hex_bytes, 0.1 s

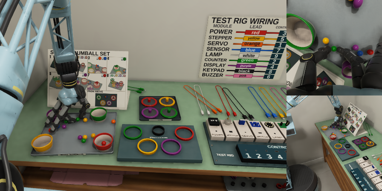R -309 649 807, 0 100 0, -76 0 -65, 15, tips 0 -21 176, 30 124 157, 0 17 179, -30 125 157. Camera 679, 1 54 84, 100 -1 0

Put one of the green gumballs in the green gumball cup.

8067F278B80080180EFF38008177F98007E98108007E57F38007DD81D
